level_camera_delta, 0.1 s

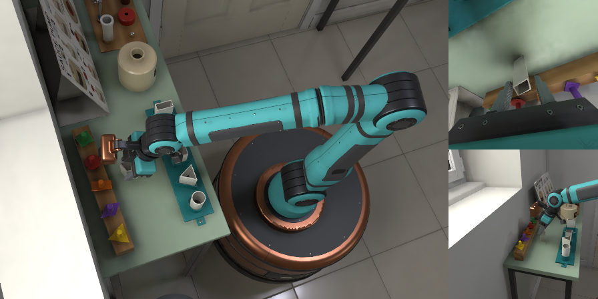R -50 1333 481, -39 92 -8, 20 0 -98, 45. Camera 1401, 15 91 38, 99 -16 0

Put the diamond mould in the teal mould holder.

R498511500500500500500
